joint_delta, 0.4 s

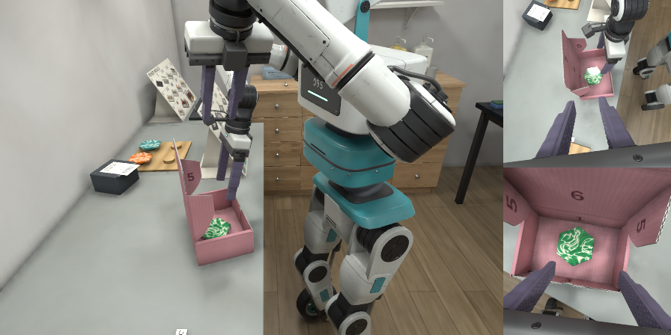R joints 114 15 -113 114 -90 68 98, 415 -28 133, 26 0 -97, -2 -100 0, 102. L joints 108 43 -63 84 -65 107 -36, 460 175 423, 8 -42 -90, -100 0 -9, 38. Torso joints 397. Base. Camera 597 757 625, -28 -83 -48, -94 34 -4

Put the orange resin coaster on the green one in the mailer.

R578650489615535528472509 L500500500501500500500500 B500500500
